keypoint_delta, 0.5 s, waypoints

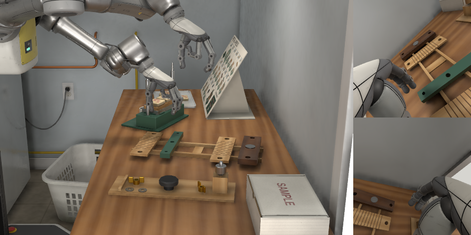R 56 338 1564, 0 100 0, 86 0 -51, 66, tips 12 10 134, 26 92 136, 7 92 135, -11 44 71. L -49 528 1737, 0 100 0, -97 0 26, 64, tips 12 -10 134, 26 -91 136, 7 -91 135, -11 -44 71. Base. Camera 639, 0 31 95, 100 0 0

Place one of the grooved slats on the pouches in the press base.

R500500500496500502504500498t500500500m500500500r500500500 L451534414500501494502499502t500500500r500500499 B500500500
